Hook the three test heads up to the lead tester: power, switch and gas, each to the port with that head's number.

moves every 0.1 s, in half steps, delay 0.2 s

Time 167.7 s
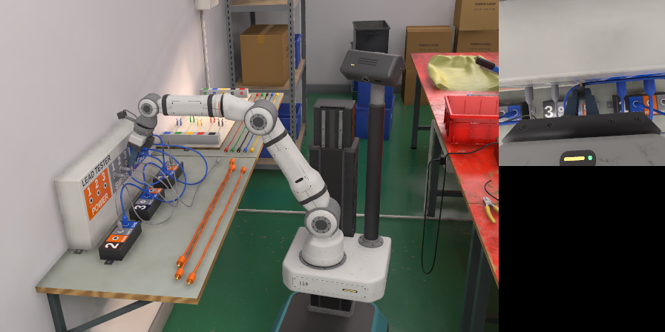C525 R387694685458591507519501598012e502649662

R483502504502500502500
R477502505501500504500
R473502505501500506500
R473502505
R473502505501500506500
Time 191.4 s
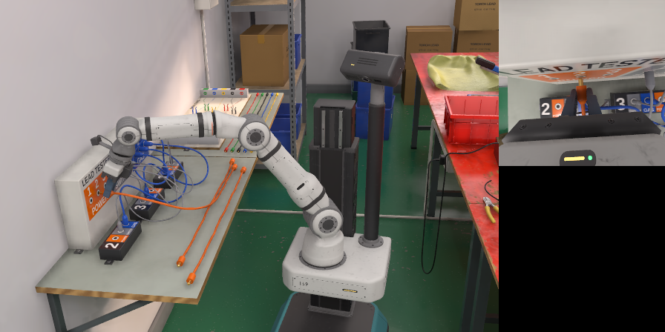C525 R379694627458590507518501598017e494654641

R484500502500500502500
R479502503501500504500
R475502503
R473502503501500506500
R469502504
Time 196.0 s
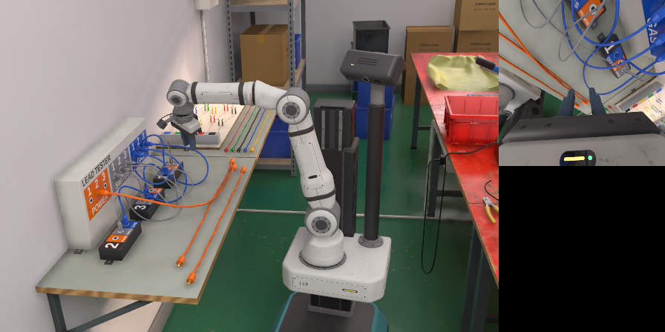C525 R440685697504593536427478565027e527639656

R587528610524458469500
R583544605522462471500
R578560599519466474500
R562580581515472478500
R543596556512478483500
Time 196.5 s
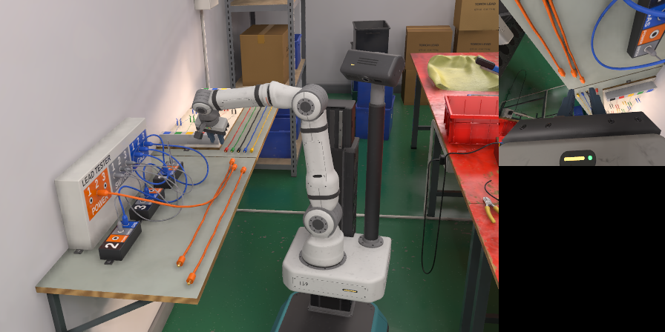C525 R463693724511582556406491532027e540637655

R522594531509484489500
R509578511
R502546502
R500520500
hold
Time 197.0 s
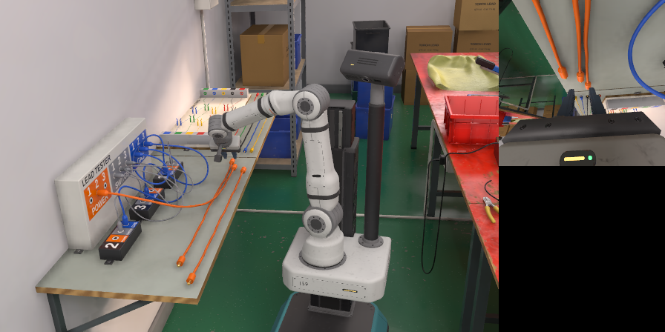C525 R471714735511577563402499518027e541637656

hold
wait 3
R504506517500502500497
R508516533
R509532543
R509544539500502500500
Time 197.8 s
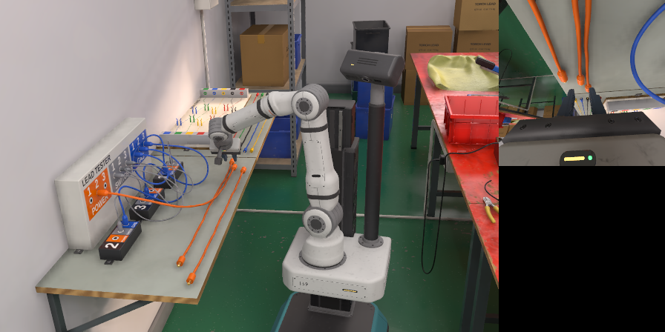C525 R471716736511576563402499518027e540637657

R507544525
R503534510
R500518500
hold
R508500499
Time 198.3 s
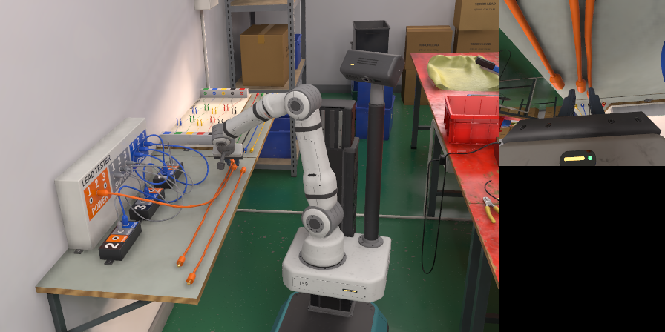C525 R473725744512577563402499520024e535638661

R517500496
R515504496
R506510499
R500518500
R500522500
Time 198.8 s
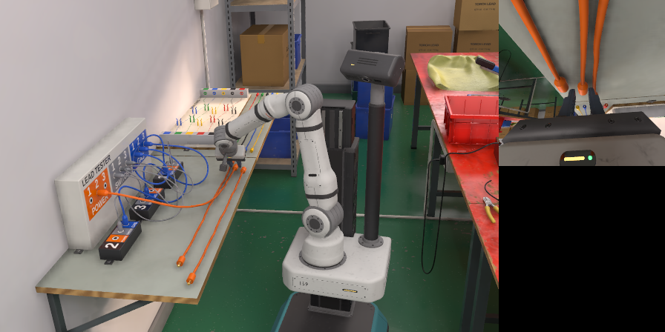C525 R475726743512577563402499520024e536638661

R500516500
hold
R500506500
hold
hold
R500506500498500500476
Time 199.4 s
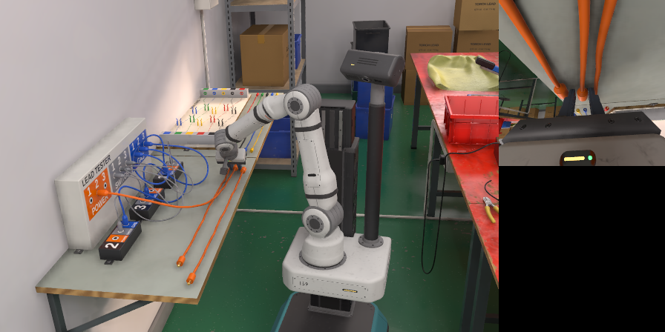C525 R475729743512576564402499520024e535638661

hold
hold
hold
hold
hold
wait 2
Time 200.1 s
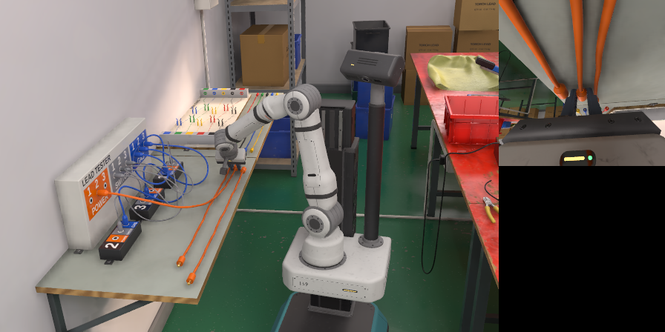C525 R475729743512576563402499520018e535638661

R500504500
R500500500500500500500
R499486496
R496464487
R493434475500502502500
R491404463495506505500
R488384450493510511500
R482376439488514517500
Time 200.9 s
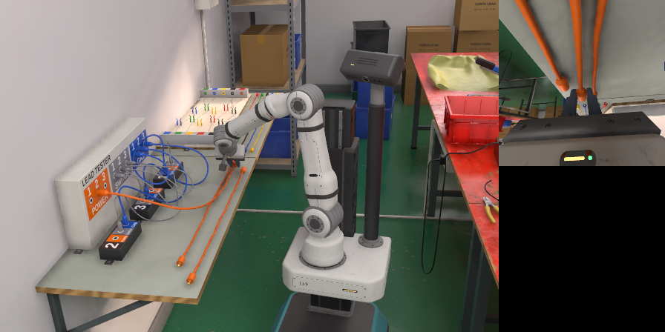C525 R474723741512577563402499520018e538637659

R475384426485518520500
R465398411483520524500
R459418396483522526500
R453438383480524528500
R447456378478526529500
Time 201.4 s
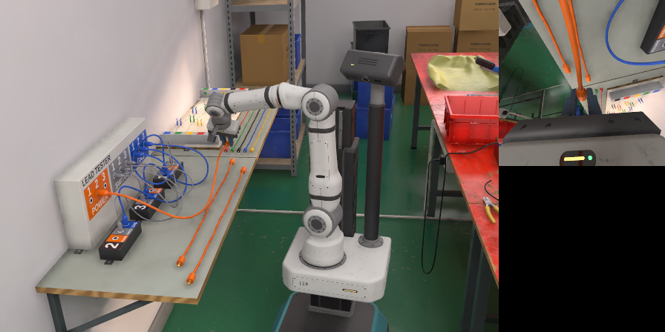C525 R469694724507584554406487533018e548636652

R446470374478528531500
R446476374476530533500
R446478374475530535500
R444478374475530537500
R446478374475530537500
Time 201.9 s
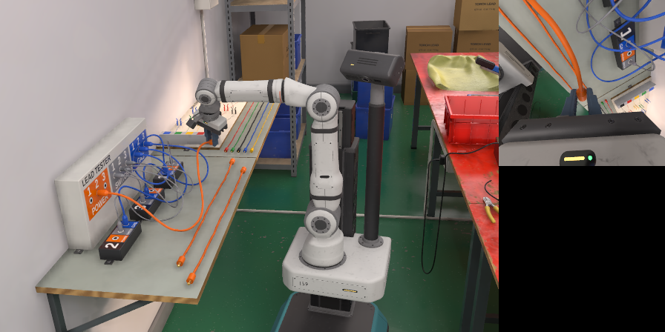C525 R456682693494592538422472556018e550636651

R446478374473530537500
R445480376473530537500
R441482379473530537500
R434484383473530537500
R424488389473530537500
